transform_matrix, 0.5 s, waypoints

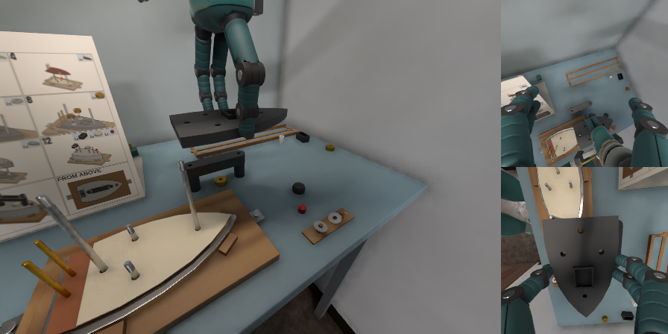R 424 -14 169, 1 0 -100, 94 35 1, 84, tips 0 -53 145, 12 50 147, -12 47 147. L 537 63 402, 48 -16 -86, -4 -99 16, 126, tips 0 75 145, 12 -74 147, -12 -74 147. Base. Head -8 32. Camera 197 -12 225, 84 -12 -53, -14 -99 0
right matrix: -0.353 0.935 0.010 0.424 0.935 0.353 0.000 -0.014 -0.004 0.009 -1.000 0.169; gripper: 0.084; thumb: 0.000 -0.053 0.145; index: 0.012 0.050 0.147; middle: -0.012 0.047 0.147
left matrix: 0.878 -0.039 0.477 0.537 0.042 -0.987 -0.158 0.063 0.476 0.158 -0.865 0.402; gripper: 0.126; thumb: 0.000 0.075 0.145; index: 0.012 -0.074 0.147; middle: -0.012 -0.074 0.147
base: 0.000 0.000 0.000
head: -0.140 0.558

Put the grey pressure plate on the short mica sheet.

right matrix: -0.385 0.923 0.018 0.403 0.923 0.385 -0.002 0.110 -0.009 0.016 -1.000 0.179; gripper: 0.070; thumb: 0.000 -0.011 0.138; index: 0.012 0.015 0.142; middle: -0.012 0.013 0.141
left matrix: 0.878 -0.040 0.478 0.536 0.042 -0.986 -0.159 0.063 0.478 0.159 -0.864 0.403
head: -0.141 0.556
